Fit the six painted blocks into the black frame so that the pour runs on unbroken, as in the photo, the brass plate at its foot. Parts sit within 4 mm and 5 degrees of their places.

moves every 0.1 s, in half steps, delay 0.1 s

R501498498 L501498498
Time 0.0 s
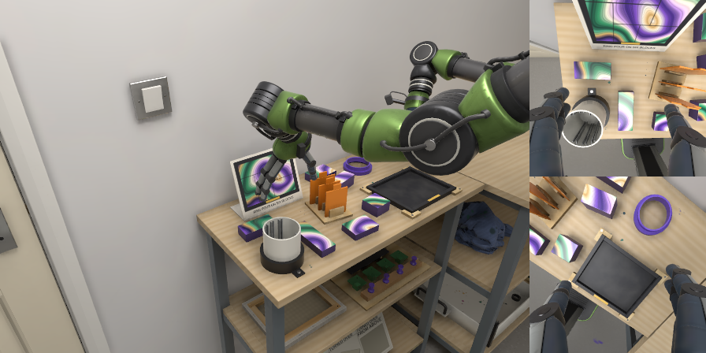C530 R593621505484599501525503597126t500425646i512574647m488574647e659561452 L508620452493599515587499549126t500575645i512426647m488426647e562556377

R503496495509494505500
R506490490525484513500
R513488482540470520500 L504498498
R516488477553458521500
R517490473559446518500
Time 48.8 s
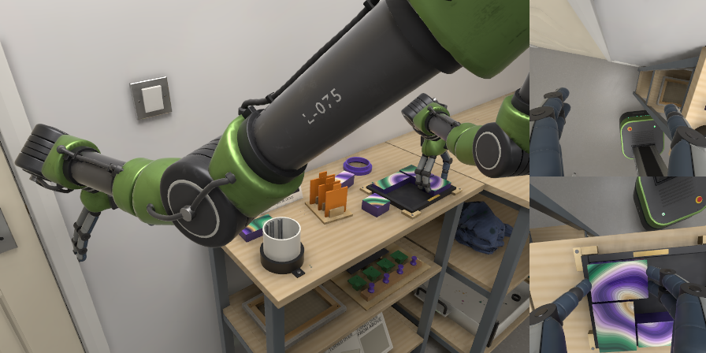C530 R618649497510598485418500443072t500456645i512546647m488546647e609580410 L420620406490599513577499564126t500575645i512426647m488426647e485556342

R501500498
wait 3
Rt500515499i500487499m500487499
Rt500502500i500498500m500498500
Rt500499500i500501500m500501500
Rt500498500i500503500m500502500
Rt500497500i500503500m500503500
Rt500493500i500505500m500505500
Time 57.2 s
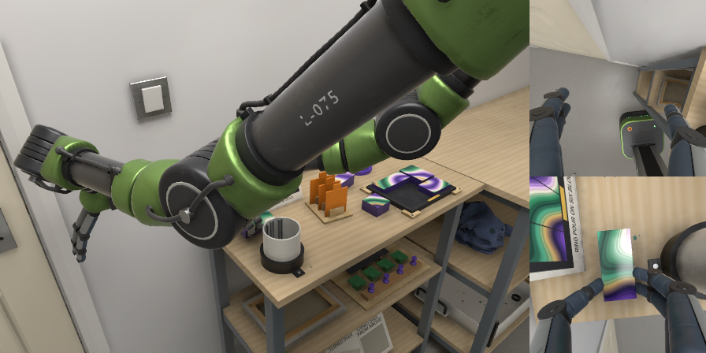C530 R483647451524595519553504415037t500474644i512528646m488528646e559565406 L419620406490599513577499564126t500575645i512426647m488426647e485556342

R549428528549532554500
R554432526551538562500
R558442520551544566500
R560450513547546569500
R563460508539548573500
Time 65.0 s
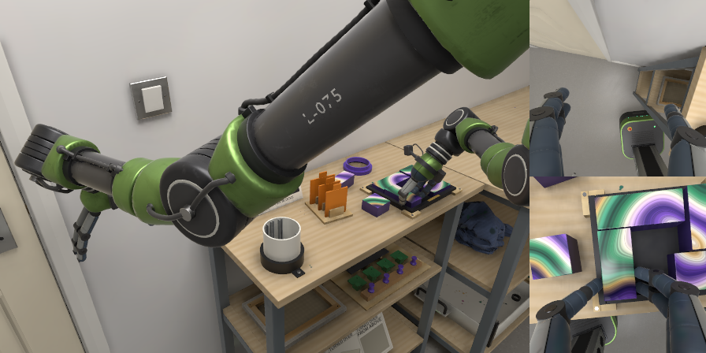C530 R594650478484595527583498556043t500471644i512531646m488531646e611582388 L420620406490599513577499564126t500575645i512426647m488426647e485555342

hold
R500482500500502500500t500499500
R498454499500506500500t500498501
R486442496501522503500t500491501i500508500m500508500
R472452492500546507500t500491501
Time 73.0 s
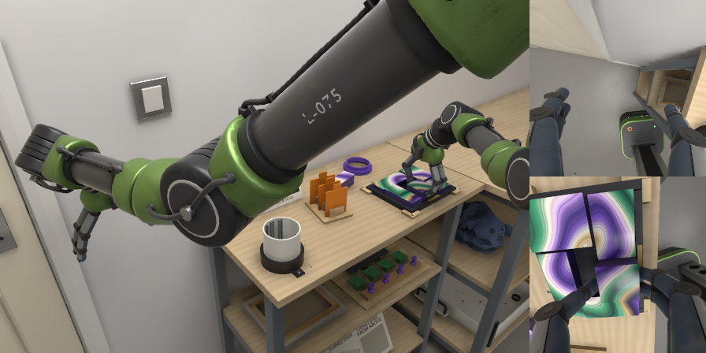C530 R603647487500600502556502417047t500469644i512533646m488533646e611581385 L420620406490599513577499564126t500575645i512426647m488426647e485556342

R502510497
R502510497
R502508497
hold
hold
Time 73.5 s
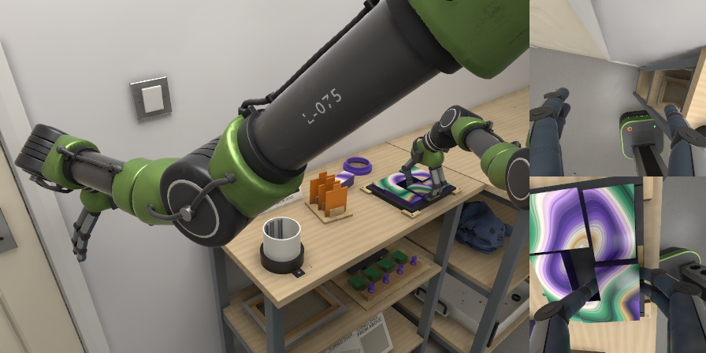C530 R603649487500600502556502417047t500469644i512533646m488533646e611581385 L420620406490599513577499564126t500575645i512426647m488426647e485556342

hold
Rt500520494i500481495m500481495
Rt500505499i500495499m500495499
Rt500499500i500501500m500501500
Rt500498500i500503500m500503500
Rt500497500i500504500m500503500
Rt500497500i500504500m500504500
Ri500502500
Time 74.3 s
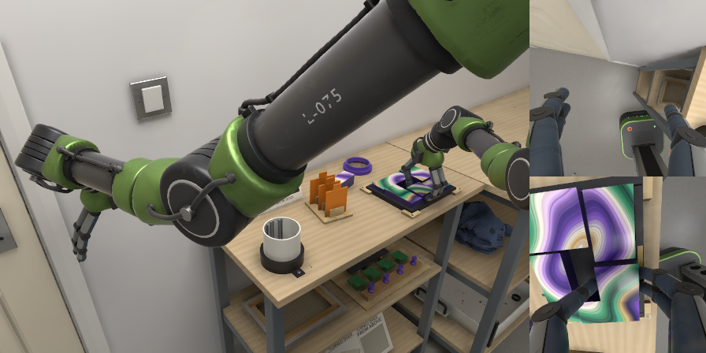C530 R603649487500600502556502417053t500466644i512536646m488536646e611581385 L420620406490599513577499564126t500575645i512426647m488426647e485556342

Rt500497500i500501500m500502500
R501490498t500497501
R500460500
R497434501509496501500t500494501i500505500m500505500
R487424502529486502500t500487500i500513500m500513500
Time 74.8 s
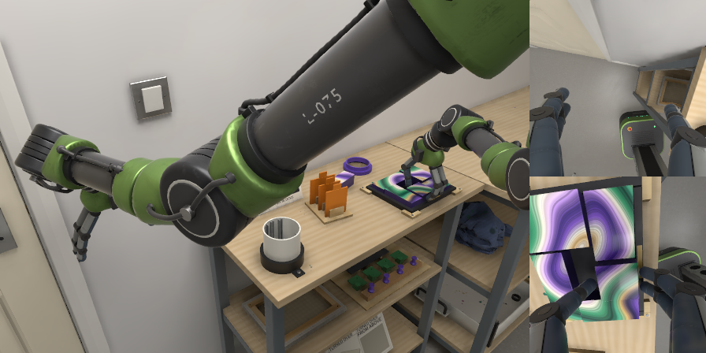C530 R603647487500600502556502417060t500461645i512538646m488538646e611581385 L420620406490599513577499564126t500575645i512426647m488426647e485556342

R478434501550476503500m500512500
R470450503562468503500t500491500
R466464505566464500500
R465476507562464498500
R464482509559464496500
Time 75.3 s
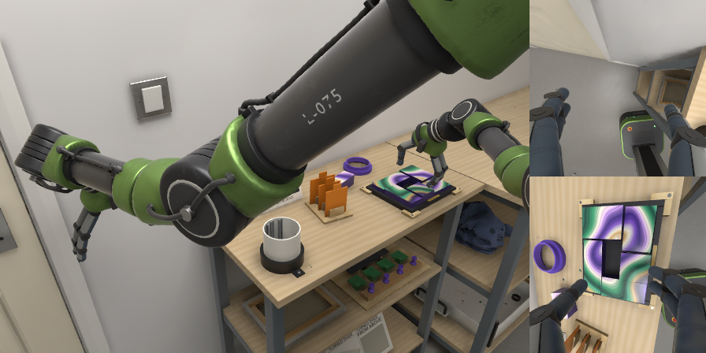C530 R598634488495594534569528434085t500448645i512550647m488551646e610579371 L420620405490599513577499564126t500575645i512426647m488426647e485556342

R459484513556462492500
R452484517552454488500
R439482523547444477500
R424480528539434467500
R414484534531428458500
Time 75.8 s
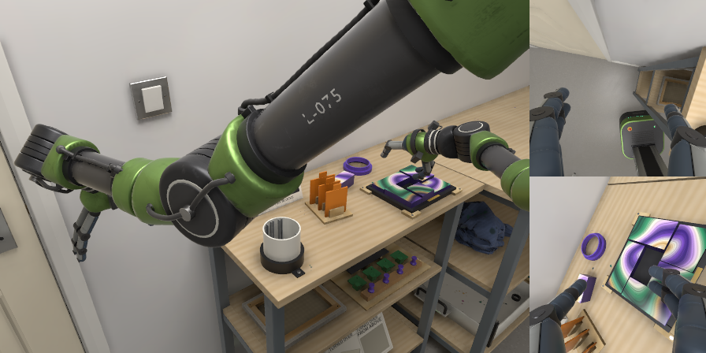C530 R588630492485574566587541474086t500448646i512551646m488551646e610578366 L420620406490599513577499564126t500575645i512426647m488426647e485555342

R410490536522426453500
R410496536511426448500
R412500535496430446500
R423504533475436445500
R434508530458444446500
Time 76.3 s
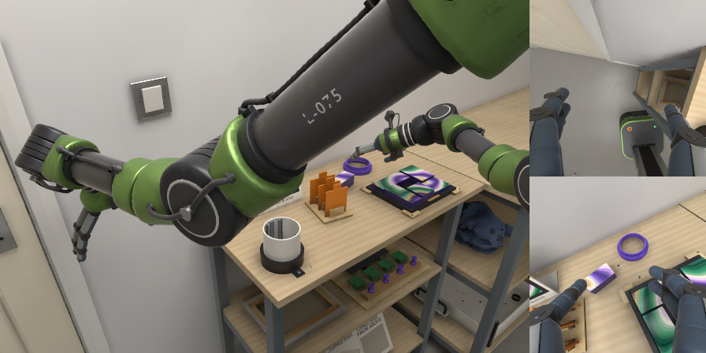C530 R568628500473571565595508530086t500448646i512551646m488551646e612581384 L420620406490599513577499564126t500575645i512426647m488426647e485555342

R446512528444450449500
R452514525439456451500
R459518521437462457500
R466522517443468463500
R477530511453476473500
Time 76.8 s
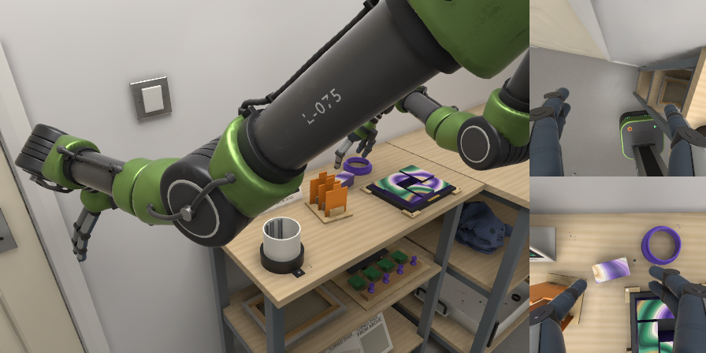C530 R555632505488596525577494564086t500448646i512551646m488551646e602578420 L420620406490599513577499564126t500575645i512426647m488426647e485556342

R484530507465484481500
R493522500
R497508498491496495500
hold
R501498498
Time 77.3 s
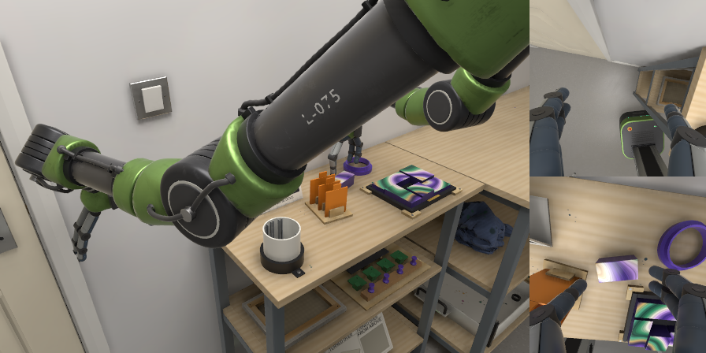C530 R552638506500600500568500573086t500448646i512551646m488551646e594568439 L420620406490599513577499564126t500575645i512426647m488426647e485556342

hold
hold
hold
R501516498
R500532496502498501500
R500542496
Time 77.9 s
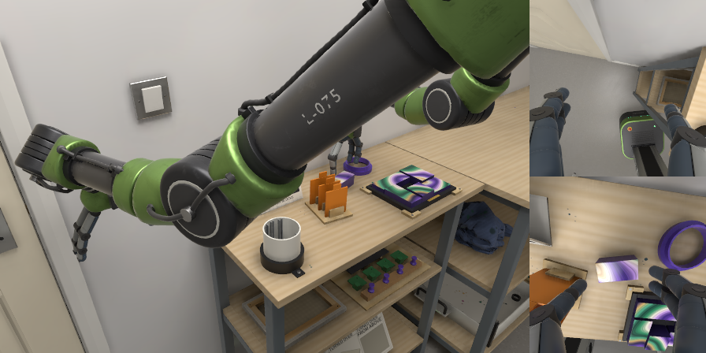C530 R552638507500600500568500574086t500448646i512551646m488551646e594568439 L420620406490599513577499564126t500575645i512426647m488426647e485556342

R500542496
R501534498
R501526498
hold
hold
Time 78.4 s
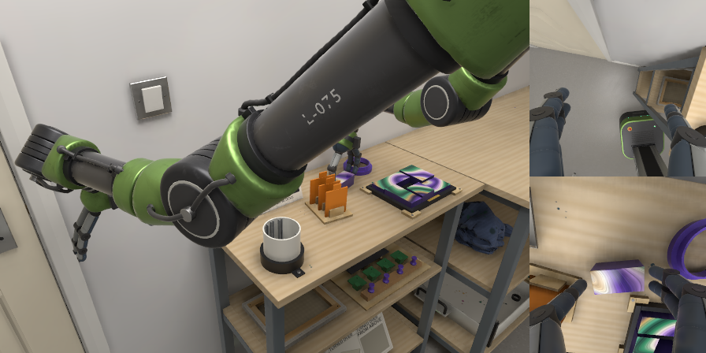C530 R552647506500600500567500574086t500448646i512551646m488551646e593567441 L420620406490599513577499564126t500575645i512426647m488426647e485556342

hold
Rt500504500i500495500m500495500
Rt500512500i500488500m500488500
Rt500509500i500493500m500493500
Rt500502500i500498500m500498500
Rt500505500i500495500m500496500
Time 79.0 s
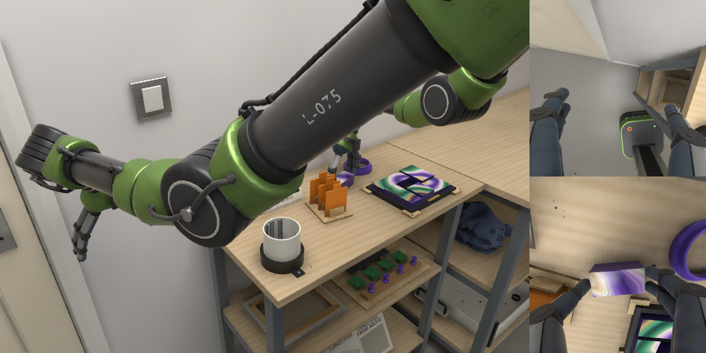C530 R552648506500600500567500574071t500455646i512543646m488544646e593567441 L420620406490599513577499564126t500575645i512426647m488426647e485556342

Rt500520497i500484499m500484499
Rt500534492i500473496m500473496
Rt500537489i500470494m500471494
Rt500536490m500470494
Rt500532492i500472495m500472495
Rt500529493i500474495m500474495
Rt500527494i500475496m500476496
Rt500526495i500477496m500477496
Rt500525496m500478497
R501494498i500478497
R502468497505496503500
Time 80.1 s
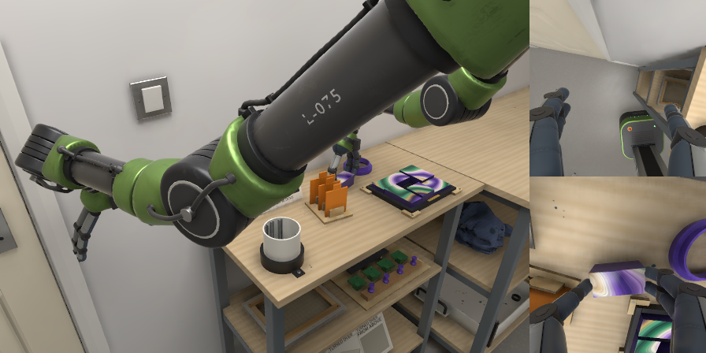C530 R552648506500600500567500574067t500458645i512543647m488542646e593567441 L420620406490599513577499564126t500575645i512426647m488426647e485556342

R508442495513492506500t500525495
R517432492530478512500
R526440488546464517500
R533454485562450517500
R536464484570442512500
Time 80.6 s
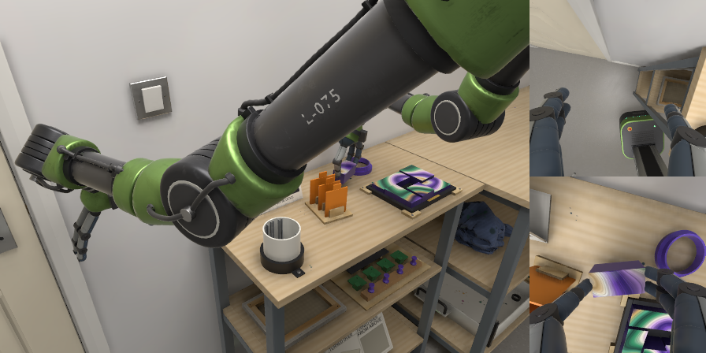C530 R554638506493599515559492581068t500458645i512542647m488542647e598573431 L420620406490599513577499564126t500575645i512426647m488426647e485556342

R540470485573438503500
R543474487574438491500
R545478488572438478500
R548480487568438466500
R548480487557438453500
